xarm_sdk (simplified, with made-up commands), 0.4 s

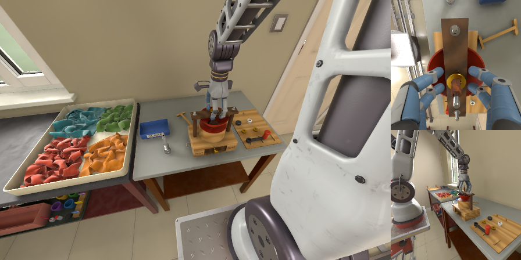R 729 -2 215, 0 0 -100, 100 0 0, 47, tips 18 -31 147, 18 32 147, -18 32 147, -18 -32 147. Camera 304 174 583, 67 -14 -73, -21 -98 0
arm.set_servo_cartesian([729.3, -1.6, 215.0, -180.0, 0.1, 90.0])
arm.set_gripper_position(315)
arm.move_thumb(18.1, -30.8, 147.0)
arm.move_index(18.4, 32.0, 147.0)
arm.move_middle(-18.4, 31.8, 146.9)
arm.move_ring(-18.4, -31.9, 146.6)

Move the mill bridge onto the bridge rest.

arm.set_servo_cartesian([729.4, -1.6, 211.7, -180.0, 0.1, 90.0])
arm.set_gripper_position(163)
arm.move_thumb(18.1, -23.5, 145.9)
arm.move_index(18.4, 23.7, 145.7)
arm.move_middle(-18.4, 24.1, 145.7)
arm.move_ring(-18.4, -22.0, 146.2)
